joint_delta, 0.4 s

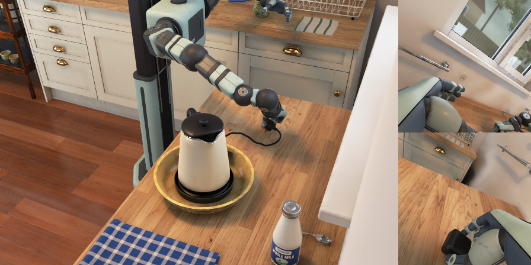R joints 109 37 21 41 -28 -81 -54, 568 -344 37, -29 11 -95, 46 89 -4, 20, tips 12 16 104, 13 60 105, 6 36 55, -8 34 50. L joints 143 63 50 137 4 17 23, 451 52 269, 11 -99 -10, -99 -11 5, 81, tips 13 10 103, 18 -89 104, 3 -89 105, -11 -90 102. Torso joints 687. Camera 893 -1556 951, -35 71 -61, 91 42 -3

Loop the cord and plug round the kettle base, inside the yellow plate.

R516502479528489518506485t501506499i501493499m500501499r500501499 L500500500499500500500500
